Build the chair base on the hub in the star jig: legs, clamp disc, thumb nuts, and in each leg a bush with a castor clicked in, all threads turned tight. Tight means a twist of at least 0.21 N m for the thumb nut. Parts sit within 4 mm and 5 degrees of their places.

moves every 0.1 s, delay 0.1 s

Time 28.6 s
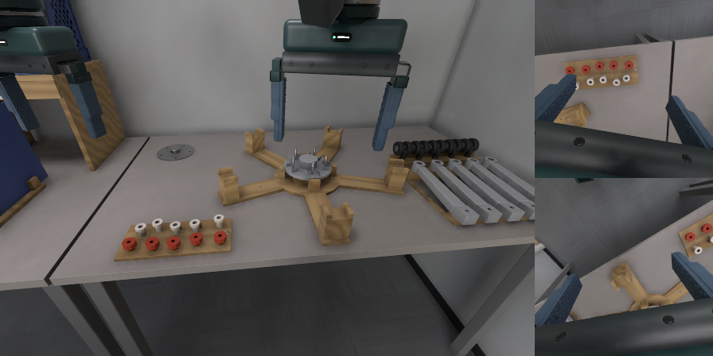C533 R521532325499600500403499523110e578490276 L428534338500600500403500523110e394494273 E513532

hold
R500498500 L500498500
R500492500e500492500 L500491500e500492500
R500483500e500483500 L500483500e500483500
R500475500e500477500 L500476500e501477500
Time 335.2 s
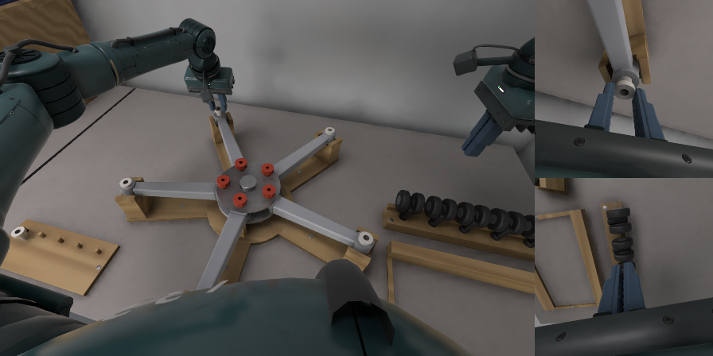C549 R593577335498600498517502598003e623525267 L468602407503595530401499512023e428543327 E515549

L500525498
L499520498
L499520498
hold
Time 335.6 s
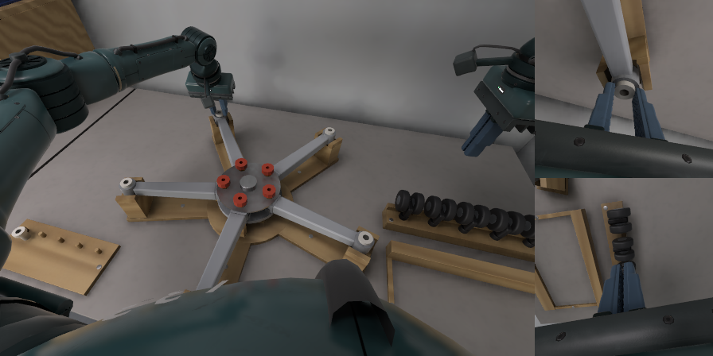C549 R593577335498600499517502598003e623525267 L468605408503595531401499512023e428545328 E515549

hold
L500510499498500501500e501499499
L500502500500500500510e498496501
L500501500
L500500500
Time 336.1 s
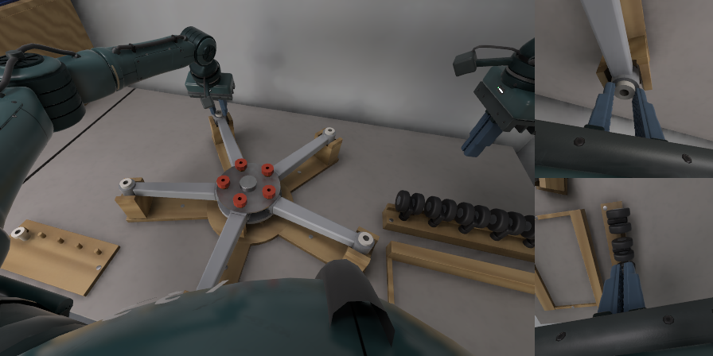C549 R593577335498600498517502598003e623525266 L468605407503595531401499512025e427544326 E515549

hold
L500497500
L500486501
L500471501
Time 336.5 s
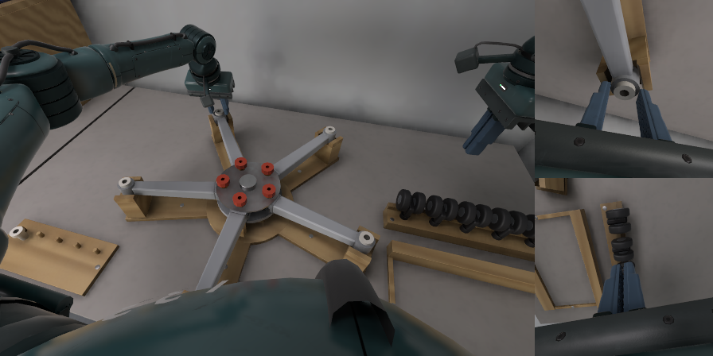C549 R593576335498600498517502598003e623525266 L468604407503595531401499512033e427543326 E515549

L500458500
L500454500
L500459500
L500471500
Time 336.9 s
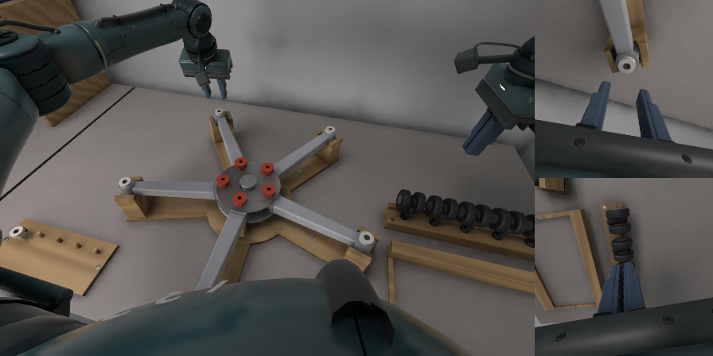C549 R593576335498600498517502598003e623525266 L468589407503595531401500512033e426537326 E515549

L500485500
Le501493500
L500500500
hold
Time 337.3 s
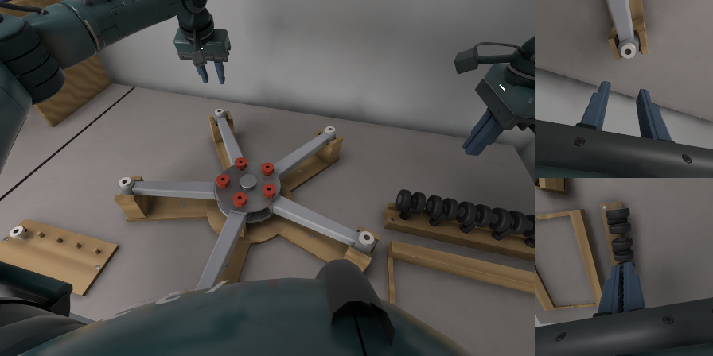C549 R593576335498600498517502598003e623525266 L468581407503595531401499512033e426533326 E515549

hold
hold
B500502500
B500506500
B500511500
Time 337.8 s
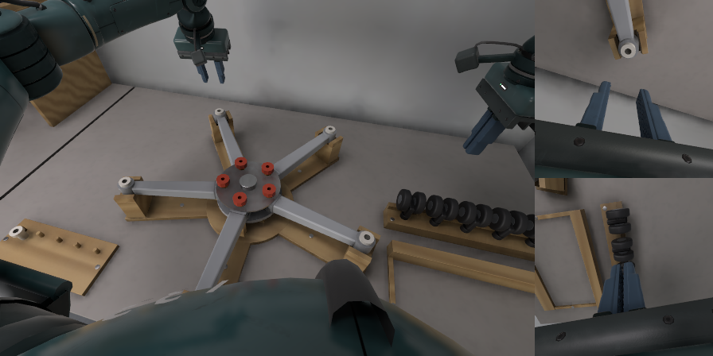C549 R593576335498600498517502598003e623524266 L468581407503595531401499512033e426532326 E515549

B500516500
B500521500
B500525499
B500528499
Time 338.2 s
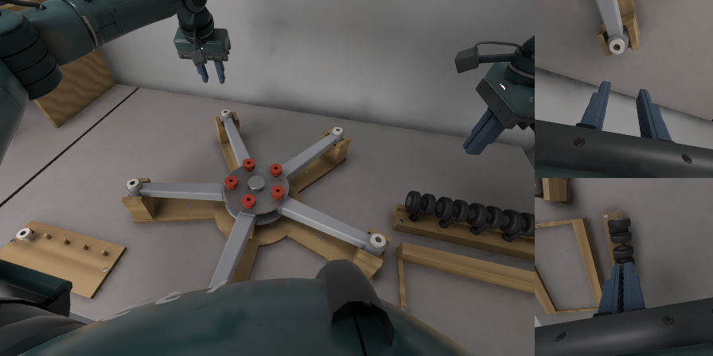C549 R593576335498600498517502598003e623525266 L468581407503595531401499512033e426532326 E515549

B500531500
B500534500
B500536500
B500538499
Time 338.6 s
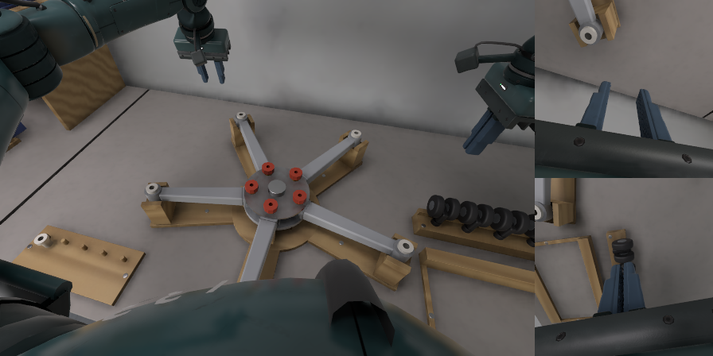C549 R593576335498600498517502598003e623525266 L468581407503595531401499512033e426532326 E515549

B500539499
B500539499
B500539500
B500539500
